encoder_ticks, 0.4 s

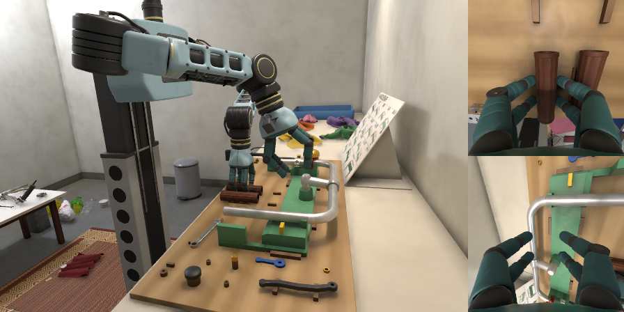R joints 79 61 -94 108 -117 66 54, 528 -262 162, 37 -1 -93, -93 2 -37, 39, tips 19 -28 131, 19 28 131, -19 28 131, -19 -28 131. L joints 66 -4 -104 78 -112 74 -3, 353 -100 28, -1 0 -100, -1 -100 0, 28, tips 19 23 131, 19 -22 131, -19 -22 131, -19 22 131. Torso joints 749. Base. Camera 596 -900 364, -30 92 -26, 95 30 -6
2950,2742,984,3276,717,2797,2667,39,19,-28,131,19,28,131,-19,28,131,-19,-28,131,2794,2001,869,2930,775,2895,2013,28,19,23,131,19,-22,131,-19,-22,131,-19,22,131,749,0,0,2048

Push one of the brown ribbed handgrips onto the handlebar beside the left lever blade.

2950,2742,984,3276,716,2797,2667,40,19,-28,131,19,28,131,-19,28,131,-19,-29,132,2805,2007,877,2947,781,2906,2018,27,19,22,131,19,-21,131,-19,-20,131,-19,21,131,749,0,0,2048
